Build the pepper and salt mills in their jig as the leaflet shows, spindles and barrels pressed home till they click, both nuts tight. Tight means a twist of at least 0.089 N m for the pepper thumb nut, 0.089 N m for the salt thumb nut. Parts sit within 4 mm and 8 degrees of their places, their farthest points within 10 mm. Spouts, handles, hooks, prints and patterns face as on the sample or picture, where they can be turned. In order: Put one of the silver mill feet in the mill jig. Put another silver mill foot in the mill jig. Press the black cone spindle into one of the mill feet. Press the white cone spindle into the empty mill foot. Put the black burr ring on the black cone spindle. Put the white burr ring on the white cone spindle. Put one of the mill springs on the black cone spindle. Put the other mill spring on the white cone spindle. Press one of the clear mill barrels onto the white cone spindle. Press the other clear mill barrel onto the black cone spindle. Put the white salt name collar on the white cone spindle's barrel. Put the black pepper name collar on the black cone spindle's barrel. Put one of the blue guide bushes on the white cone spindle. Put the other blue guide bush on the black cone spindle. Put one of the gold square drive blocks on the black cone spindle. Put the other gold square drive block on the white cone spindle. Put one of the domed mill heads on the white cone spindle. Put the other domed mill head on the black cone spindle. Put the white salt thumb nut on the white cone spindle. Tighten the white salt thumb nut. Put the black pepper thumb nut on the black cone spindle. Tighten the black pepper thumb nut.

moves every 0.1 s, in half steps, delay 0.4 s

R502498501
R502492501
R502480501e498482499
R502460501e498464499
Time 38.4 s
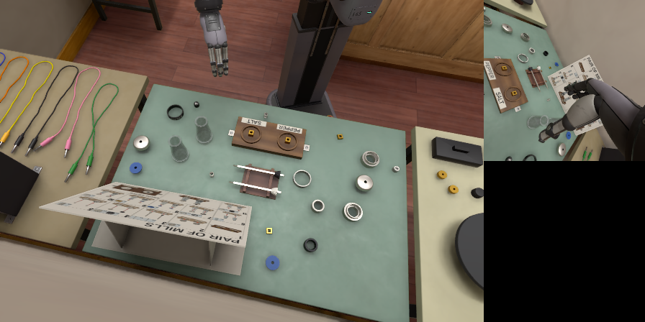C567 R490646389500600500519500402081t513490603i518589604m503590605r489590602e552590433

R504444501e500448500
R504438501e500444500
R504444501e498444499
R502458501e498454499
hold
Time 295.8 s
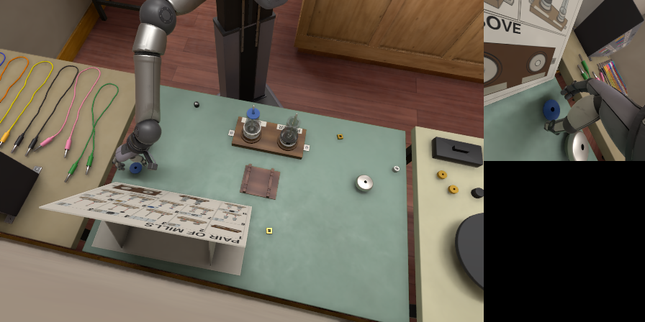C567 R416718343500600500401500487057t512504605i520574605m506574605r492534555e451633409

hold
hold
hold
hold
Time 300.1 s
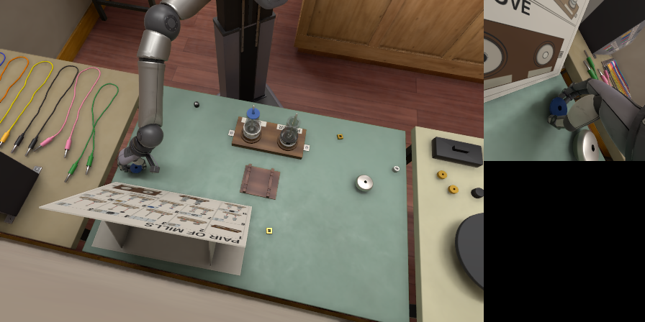C567 R416722343500600500401500487034t513514605i520561605m505561605r492531551e452635408

R627424507499460502500
R636428508500456500500
R639434509500452500500
R639438511500450500500
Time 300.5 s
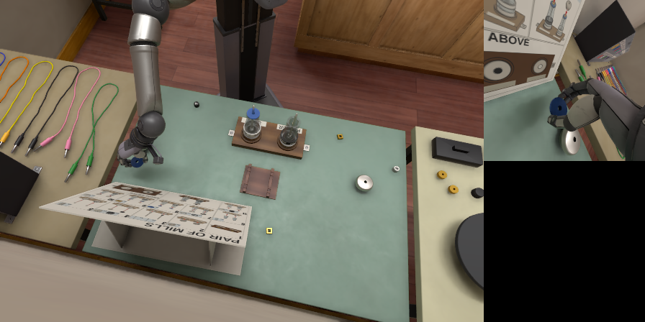C567 R423709343500600500402500479034t513514605i520561605m505561605r492531551e446627415

R638442513500450500500
R638446515500448500500e508472502
R637448517501448498500
R635448518501448498500
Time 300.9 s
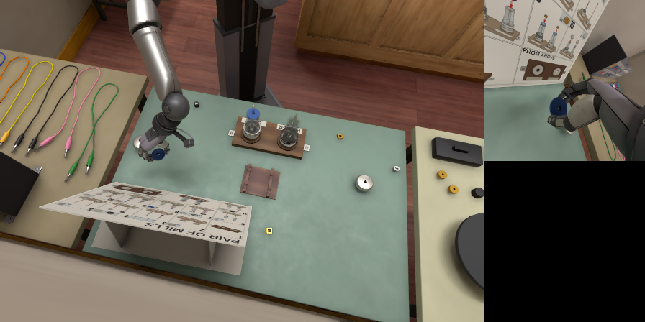C567 R443698344500600500410500457034t513514605i520561605m505561605r492531551e442622420

R632448519501448498500
R633450524500448500500
R632452526500448500500
R634452528500448500500
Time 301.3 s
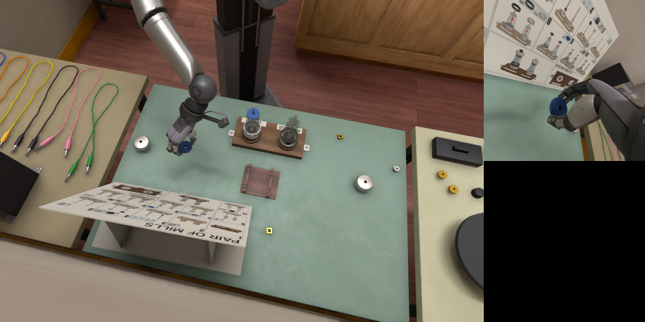C567 R465689346499600500426499433034t513514605i520561605m505561605r492531551e443617421

R635452531501448498500
R636452533501448498500
R639454538501450498500e549462484
R640456542500450500500e553464483
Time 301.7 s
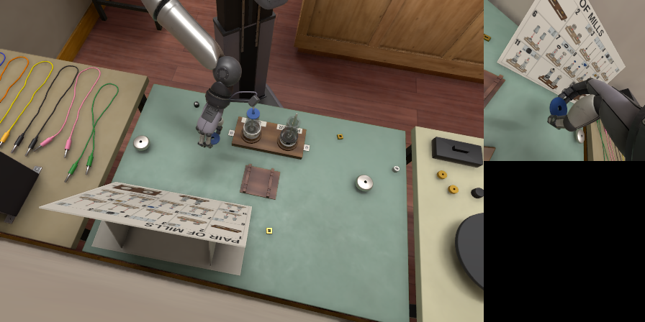C567 R486681349499600500448499415034t513514605i520561605m505561605r492531551e447611419

R640462547500454500500
R640472549500456500500
R635486550500460500500
R628498547501464498500
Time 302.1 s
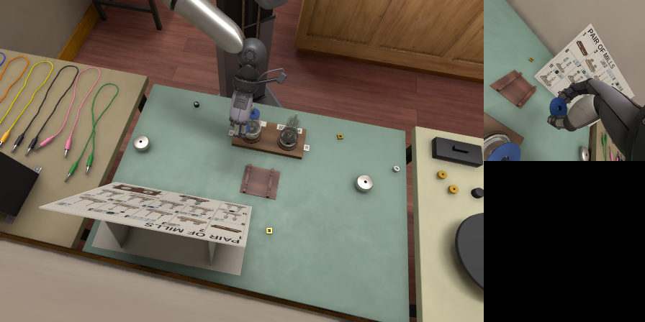C567 R507673354500600500474500403034t513514605i520561605m505561605r492531551e454603417

R603508540501472498500
R575512529501480498500
R545510518
hold
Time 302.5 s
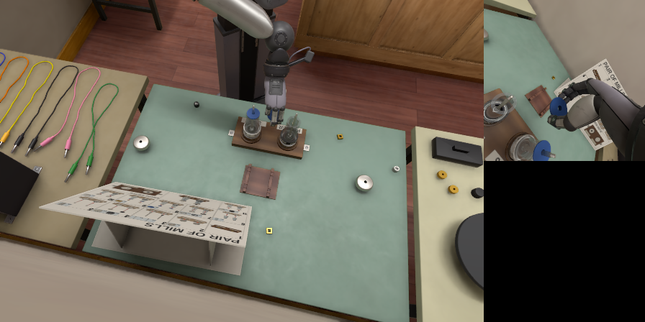C567 R529669361499600499499499400034t513514605i520561605m505561605r492531551e465597414

hold
hold
hold
R502506501
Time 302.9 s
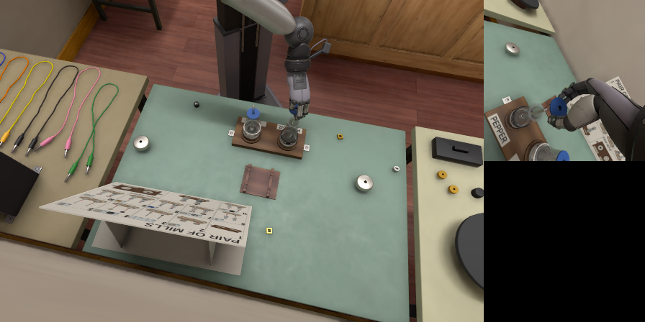C567 R543670366500600500512500401034t513514605i520561605m505561605r492531551e474595411

R502514501
R502520501
R502522501
R501524502
R501528502
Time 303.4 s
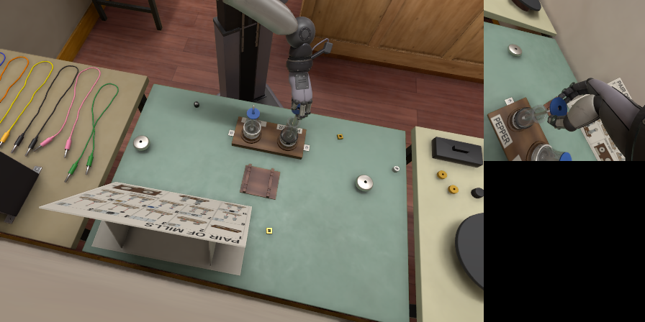C567 R544671366500600500512500401034t513514605i520561605m505561605r492531551e475595411

R501530502
R501532502
R501532502
R501532502
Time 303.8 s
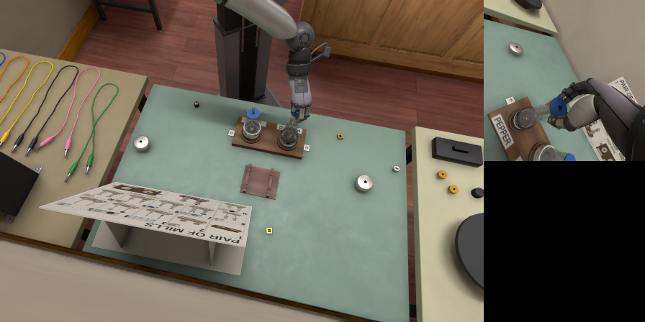C567 R544674366500600500512500401034t513514605i520561605m505561605r492531551e476597410

R501532502
R502530501500502500500
R502522501500514500500
R502514501500530500500
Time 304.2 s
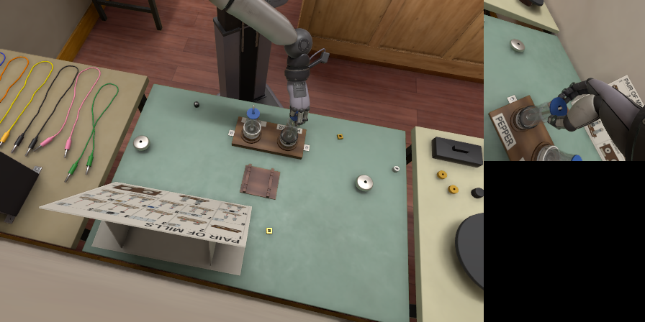C567 R545679366500600500512500401034t513514605i520561605m505561605r492531551e478598408

R502508501500542500500
R501506502500548500500e541504489
R501506502499550502500
R499506502499548502500
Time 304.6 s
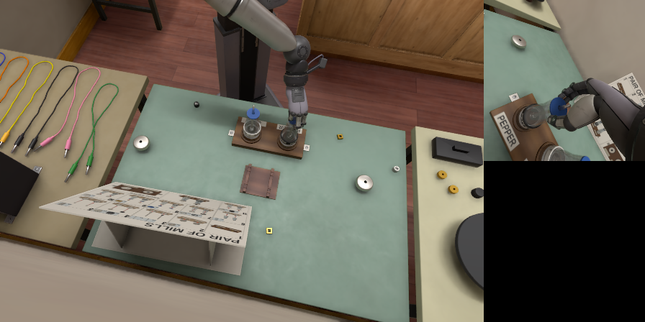C567 R544684366500600500511500401034t513514605i520561605m505561605r492531551e480600406

R501506502499538502500
R502506501500526500500
R501504502500514500500
hold
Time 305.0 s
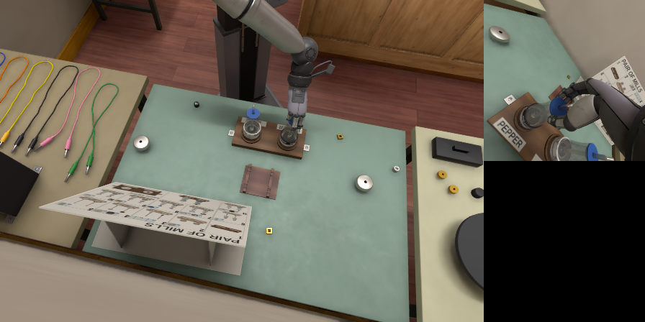C567 R544686366500600500486500401034t513514605i520560605m505561605r492531551e486600405

hold
hold
Rt501508499i500497499m500496499r500499501
Rt500503500i500499500m500499500r500499500
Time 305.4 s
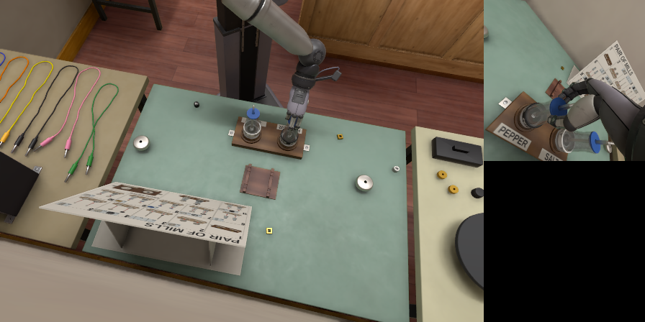C567 R544687366500600500469500405034t513514605i520560605m505561605r492531551e490601404

Rt500499500i500501500m500501500r500501500
Rt500498500i500502500m500502500r500501499
Rt500497500i500503500m500503500
Rt500496500i500504500m500504500
Rt500490500i500511501m500511500r500501502
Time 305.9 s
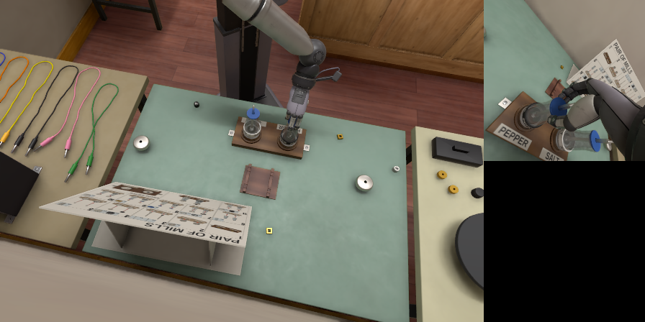C567 R544687366500600500468500405034t513514605i520561605m505561605r492530552e491601404

Rt500493500r500502503
Ri500507500r500502503
Rr500502503
hold
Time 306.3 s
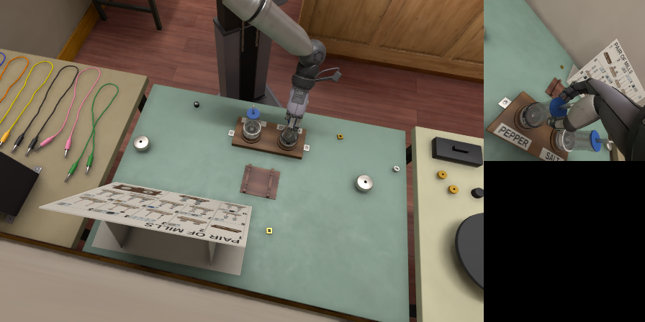C567 R544687366500600500468500405041t513511605i520564605m505565605r492531551e491601404

Ri500501500
hold
hold
R502480501
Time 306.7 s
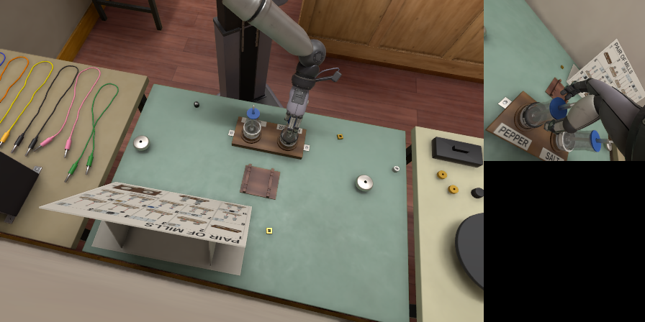C567 R544687366500600500468500405057t513504605i520573605m505574605r492533554e491601404

R504462501
R508440502
R511432505
R515440505
R519454506
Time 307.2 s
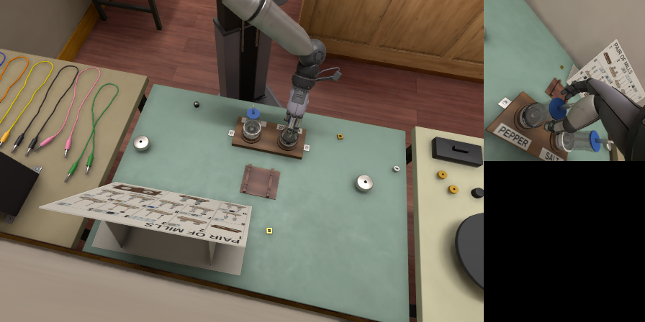C567 R544686366500600500468500405058t513504605i520574605m505574605r492534555e491601404

R517472505
hold
hold
hold
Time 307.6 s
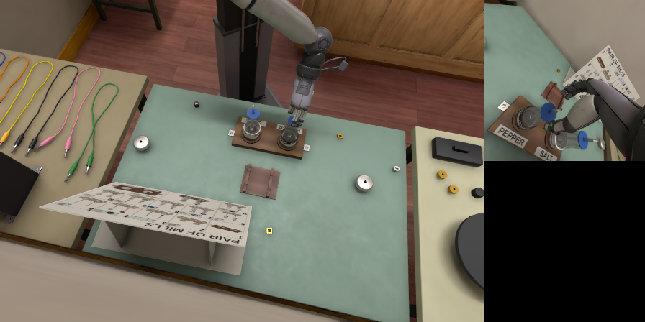C567 R546676366500600500468500405058t513504605i520574605m505574605r492534555e489597407

hold
hold
Rt500499500i499502500m500496499
Rt500494500i497507500m499482492
Rt500489499i495512499m499469477
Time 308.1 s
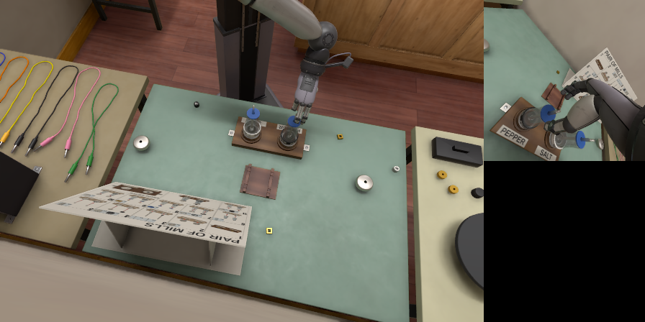C567 R548674367500600500468500405058t513504605i520574605m505574605r492534555e490596407

Rt500488499i494512499m500469466
Rt500491498m503481467
Rt500495499m502493480
Ri499501500
Rm500499497
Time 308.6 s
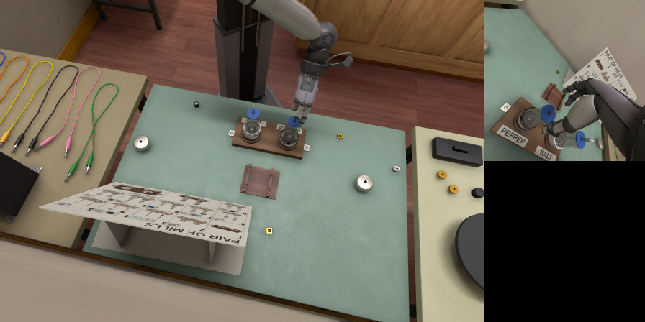C567 R548674367500600500468500405057t513496604i516584605m502549590r492534555e490596407

hold
R506498502t500505501i500492501
R527492506499496496500t500510500i500488497
R555492512498488493500t500512495i500488493
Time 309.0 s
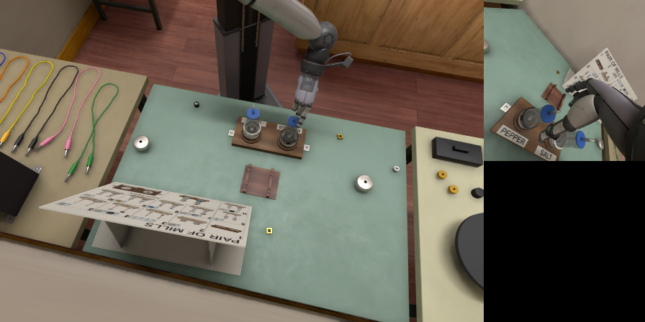C567 R548674367500600500468500405061t513489603i513589604m505537564r492534555e490596407

R585506517498478487500t500513489i500488487
R604528521499470481500t500511488i500490490
R609554521499464477500t501511491i501490494
R601576520499460475500t500508497i500498500
R587592516500458473500t500502499i500498499m500500499r500500499
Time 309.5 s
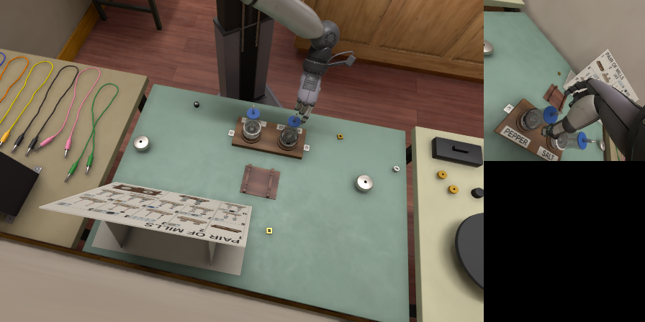C567 R551673367501600500470500405045t513499603i513576602m505536563r492534555e491596407

R576602513500456473500t500503499i500497499r500500501e523572467
R570612511500456473500t500501499r499500500e519588464
R566618510500458473500t500504499i501496499m500500498r500500499
R564620509499464477500t501505499i501495499m500500497r500500497
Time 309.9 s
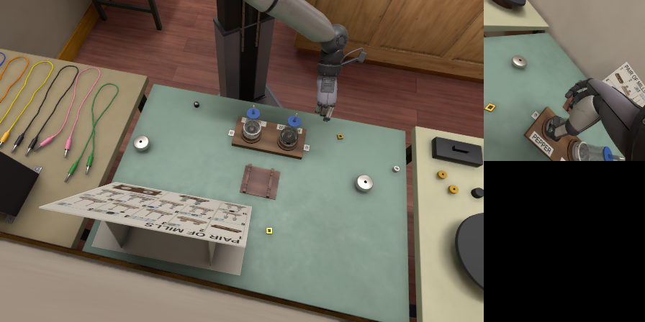C567 R567680370512599500488502401026t513512592i513565592m505536563r492534555e499600405

R558614509498470480500t500499500i500499500m500500501r500500501
R548594508498480487500t500501500i500498500m500500501r500500501
R536570507i499502501m500500502r500500502
R522540504
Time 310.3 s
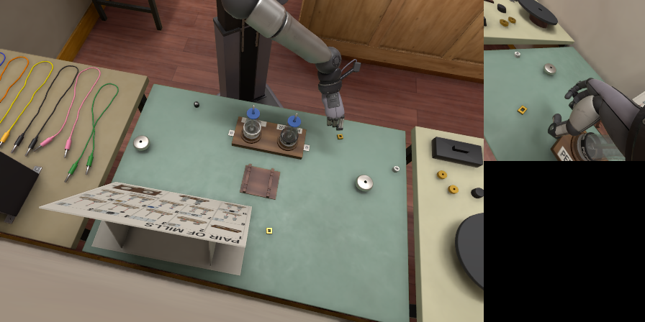C567 R580697372526597505511502401022t513515591i514562591m505536562r491534555e503612399

R511520503
Ri500501500
hold
hold
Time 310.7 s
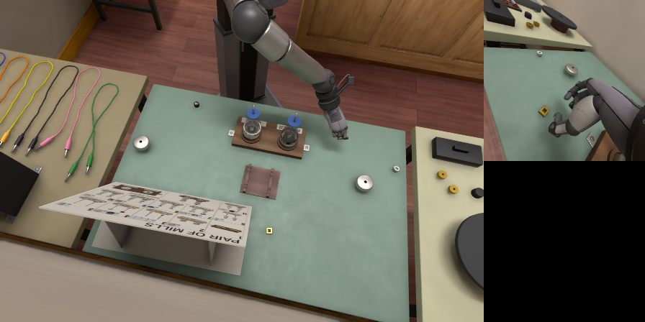C567 R588713373533594508525500403018t513517591i514560591m505536562r492534555e509626397

hold
hold
hold
R498500501
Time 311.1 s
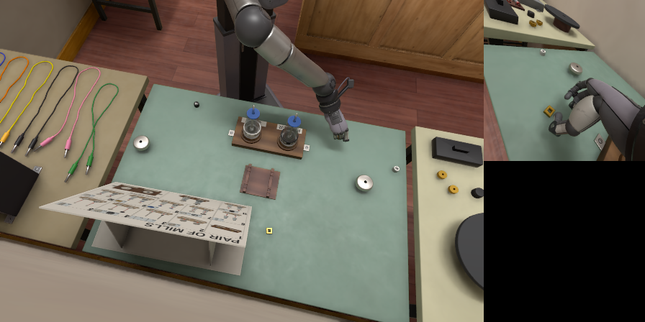C567 R590716373533594508525500403019t513518590i514562591m505536562r492534556e510628397

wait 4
R501502502500508500500
R503508503500514500500
R506518506500522500500
R510528507500524500500
R514538508500520500500
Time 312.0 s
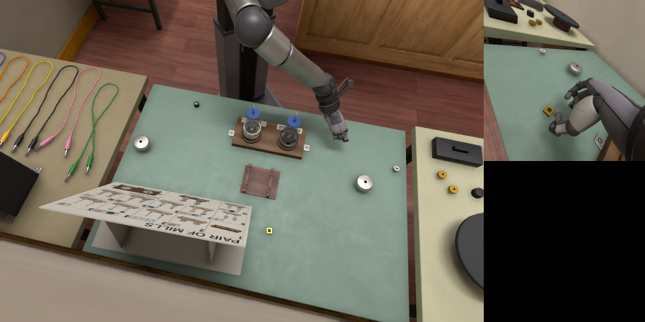C567 R589716373533594508525500403019t513518590i514562591m505536562r492534556e510628397

R517544507
R515542505
R511532503
R508520502
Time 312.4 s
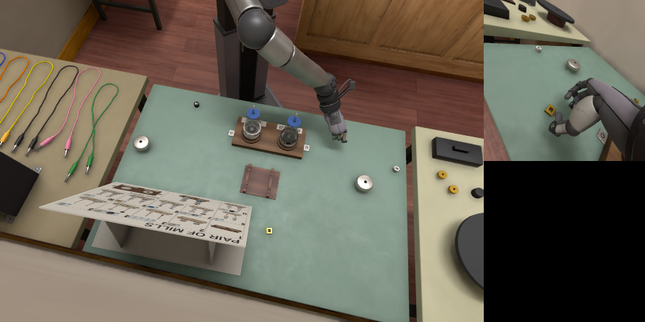C567 R590718373534594505516500401019t513518590i514562591m505536562r492534556e512631397

hold
hold
hold
Rt501504500i500496500
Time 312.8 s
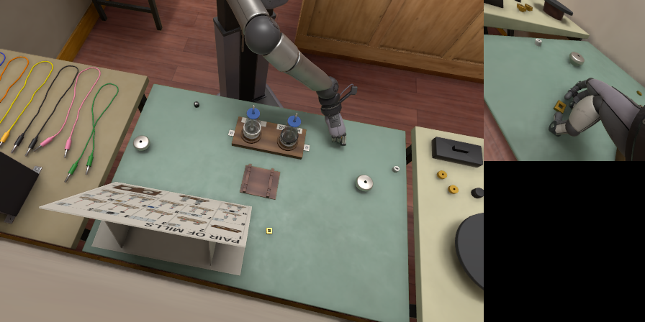C567 R592725374534594504510500401019t513518590i514562591m505536562r492534556e517636399

Rt501505500i500495500
hold
Ri501495500
Ri500495500
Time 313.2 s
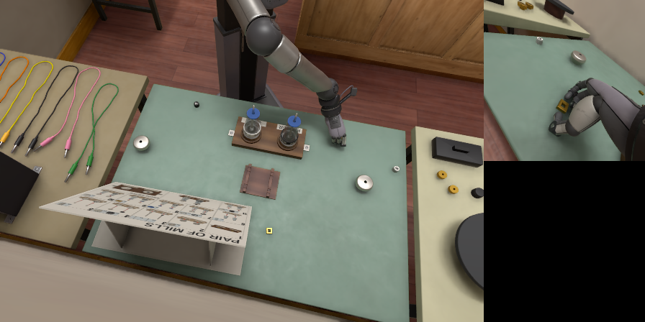C567 R593726374534594503510500401019t513518590i514562591m505536562r492534556e517637399

Rt500501500i500495500
Rt500502500i500495500
Rt500503500i500495500
Ri500497500
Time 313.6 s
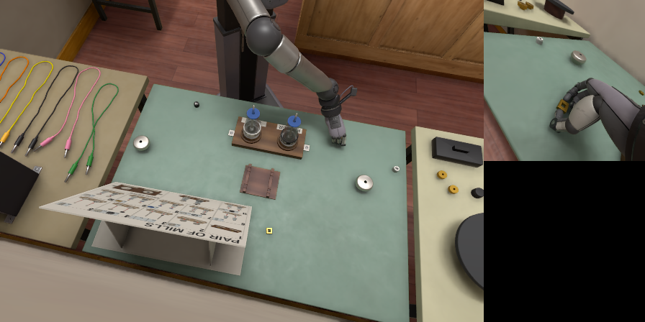C567 R593726374534594504510500401011t514522590i514556591m505536562r492534556e517637399

Rt500502499i500498498r500500499
Rt500505498i501495497m500500498r500500497
Rt501507497i502493496m500500497
hold
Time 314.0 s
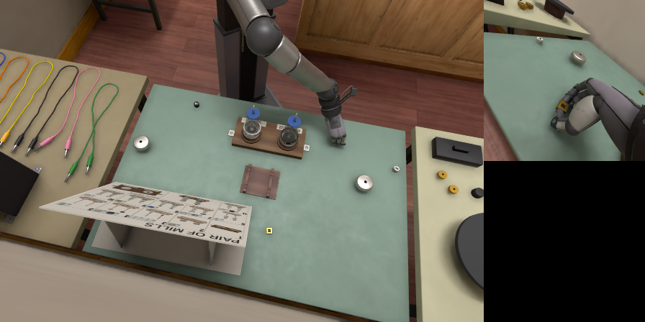C567 R593726374534594503510500401007t514524591i515551592m505536562r492534556e517637399

Ri501493497m500500497r500500498
Rt500504499i500495498m500500497r500500498
Rt500503499i500496498r500500498
Rm500500497r500500498
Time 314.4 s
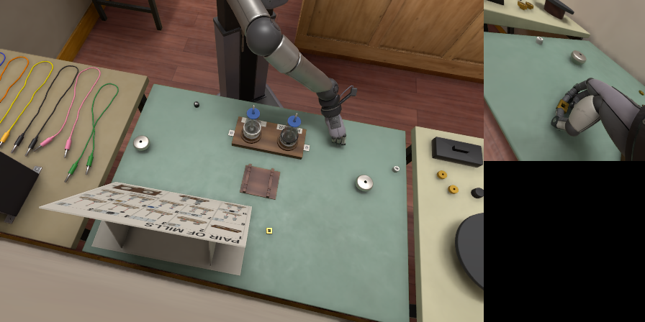C567 R593727373534594503510500401006t514525590i516551591m505536560r492534553e517637399

Rr500501498
Rm500501498
Rr500498500
Rr500498500
hold
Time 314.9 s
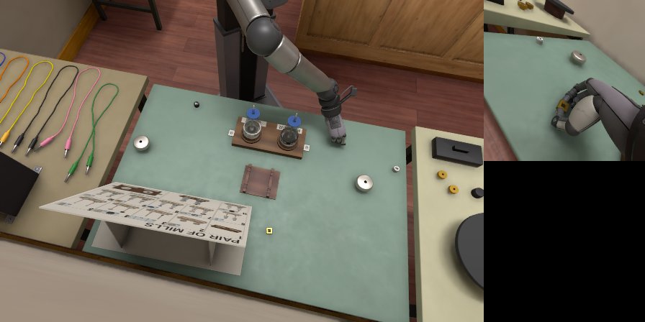C567 R593726374534594503510500401006t514525590i515551592m505536556r492534550e517637399

Rr500498500
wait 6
R499472502
R498442501e481462494
R487406500e467434492
R475384501e448416493
R458370500e434404497
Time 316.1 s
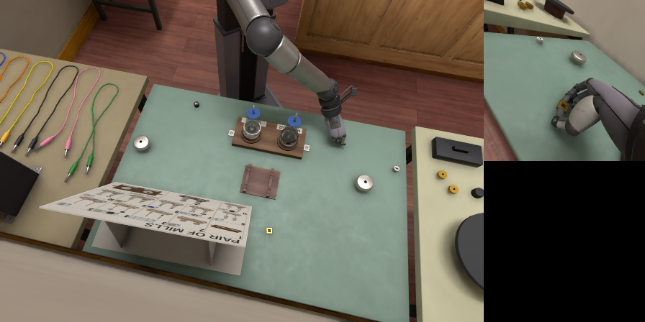C567 R593726374534594504510500401007t514525590i515551592m505537554r492531550e517637399

R446366498e422404501
R435368495500506500500
R425372494500512500500
R415380491500524500500
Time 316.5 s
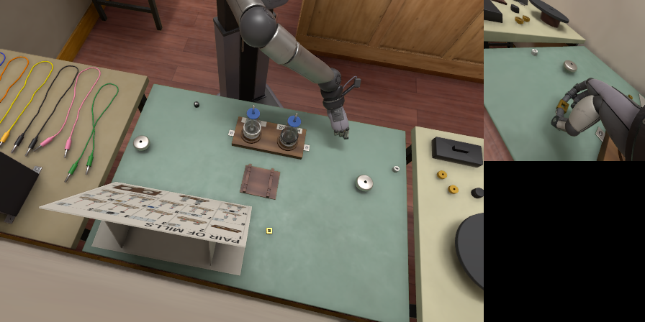C567 R590712373534594503510500401007t514525590i515551592m505537554r492531550e513629398

R405390490502534501500
R393404486501540502500
R383418485501542502500e401462530
R376442483499534502500
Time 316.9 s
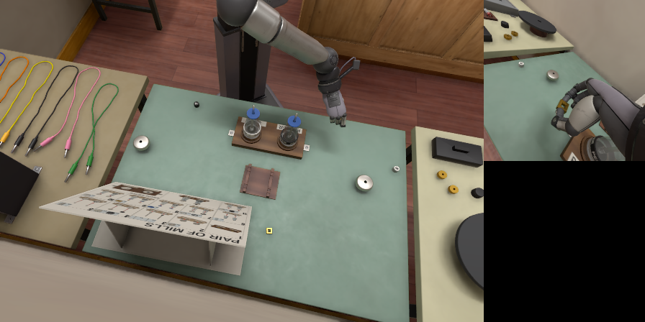C567 R580692372535594502507499400007t514525590i515551592m505537554r492531550e500614399

R377466484500524500500
R396490485
R421504491
R454508494
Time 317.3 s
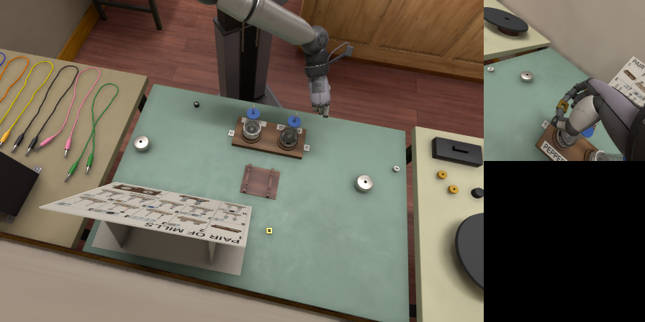C567 R563676369534594495486500401007t514525590i515551592m505537554r492531550e485604403

hold
hold
hold
hold
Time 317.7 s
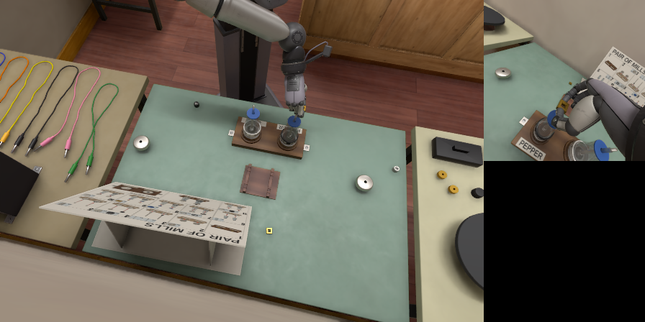C567 R546674367534594492478500402007t514525590i515551592m505537554r492531550e469605407

R501502502499502502500
R501506502
R502510501500502500500
R502512501
R500514500501504498500
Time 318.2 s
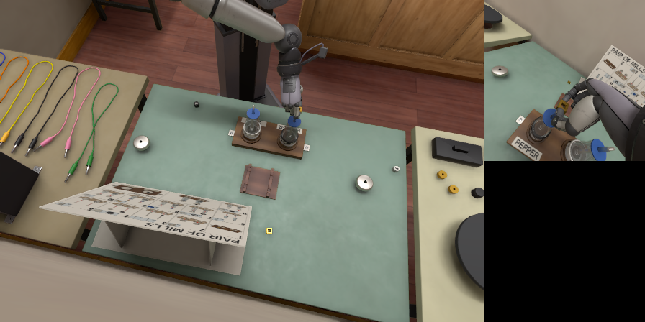C567 R545675366534594492478500402007t514525590i515551592m505537554r492531550e466606408

R499516502
R501516502
R501514502
R502514501
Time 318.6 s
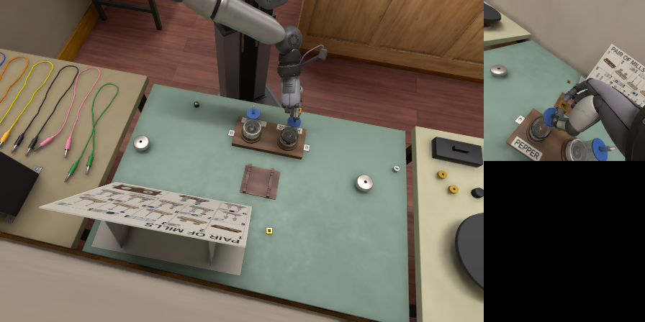C567 R545676366534594492477500403007t514525590i515551592m505537554r492531550e467606407

R502514501
R501514502
R501514502
R501514502
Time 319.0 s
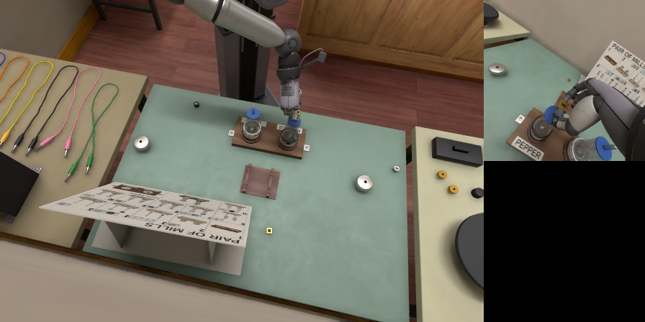C567 R545679366534594492476500403007t514525590i515551592m505537554r492531550e468607407

R501514502
R501514502
R501514502
R502514501
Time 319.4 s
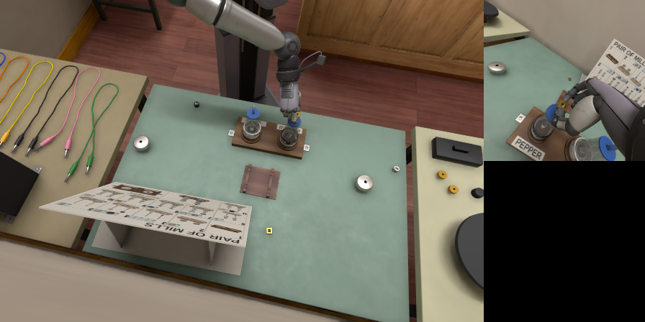C567 R545681366534594492476500403007t514525590i515551592m505537554r492531550e469608406

R502514501
R502514501
R501514502
R501514502
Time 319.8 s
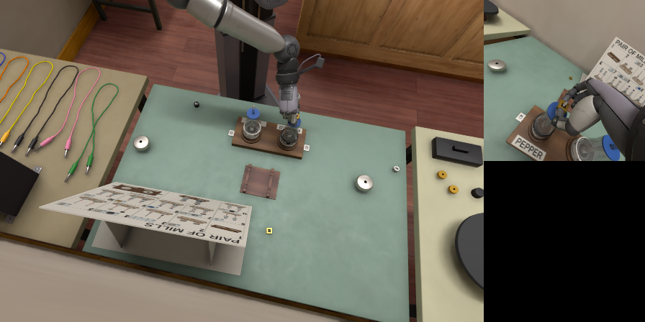C567 R545684366534594492476500403007t514525590i515551592m505537554r492531550e469608405

R501512502
R501508502
hold
hold
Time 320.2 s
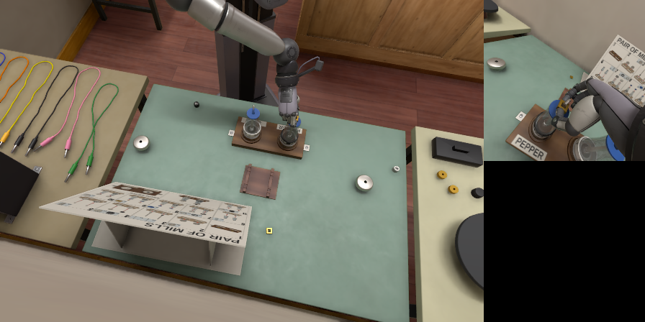C567 R545686366534594492476500403007t514525590i515551592m505537554r492531550e470609404

hold
Ri501496498r500500501
Rt500501499i500498499
Rt500499500i500501500r500500499
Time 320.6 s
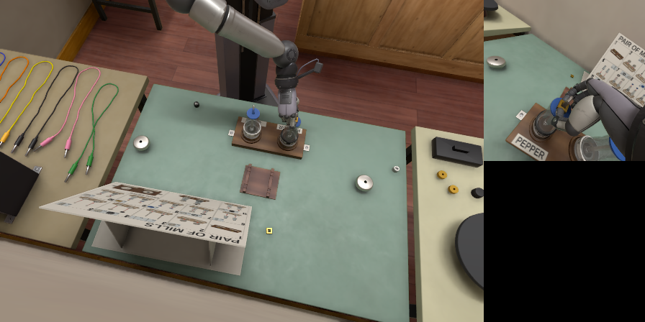C567 R545688366534594492476500403007t514525590i515551592m505537554r492531550e470610404

Rt500498500i500502500r500500499
Rt500496501i500503500
Rt499495501i499504500
Rt499493500i499508500m500499503r500501503
Rt499496500m500500505
